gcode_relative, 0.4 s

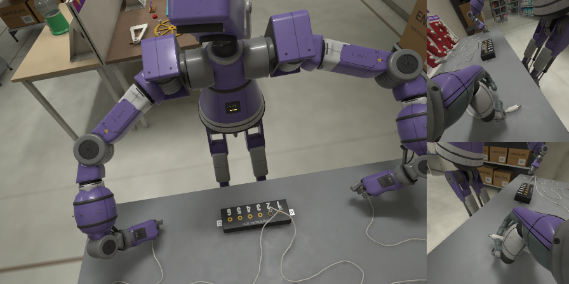R 329 -367 26, -45 -7 -89, -15 99 -1, 2, tips 18 34 106, 19 56 108, 7 45 64, -10 42 57. L 315 401 52, -29 -4 -96, -16 99 1, 16, tips 17 -25 107, 17 -69 108, 6 -43 74, -10 -40 66. Base. Camera 736 -30 941, -64 -6 -77, 9 98 -15

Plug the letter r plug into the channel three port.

T1 G91 G1 X0.0 Y0.0 Z0.0 A0.0 B0.0 C0.0 S0.6
T2 G91 G1 X1.0 Y18.7 Z-21.9 A-2.8 B8.7 C-2.0 S16.3
